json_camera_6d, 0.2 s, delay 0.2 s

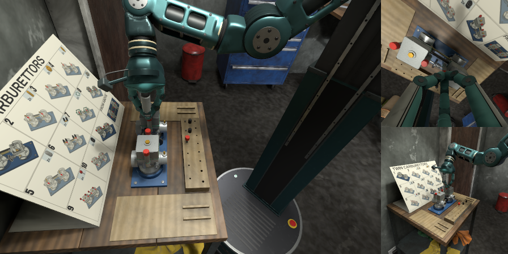R -112 -38 547, -8 70 71, -14 -72 68, 0, tips 0 -6 153, 6 4 153, -5 3 152. Base. Camera 520, 8 -69 -72
{"arm": {"position": [-0.112, -0.038, 0.547], "rotation": [-0.987, 0.049, -0.155, -0.143, -0.716, 0.683], "gripper": 0.000, "thumb": [0.000, -0.006, 0.153], "index": [0.006, 0.004, 0.153], "middle": [-0.005, 0.003, 0.152]}, "base": [0.000, 0.000, 0.000]}

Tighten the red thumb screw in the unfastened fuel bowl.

{"arm": {"position": [-0.112, -0.031, 0.555], "rotation": [-0.813, -0.460, 0.356, 0.577, -0.555, 0.600], "gripper": 0.000, "thumb": [0.000, 0.002, 0.149], "index": [-0.003, -0.002, 0.147], "middle": [0.002, -0.001, 0.148]}, "base": [0.000, 0.000, 0.000]}
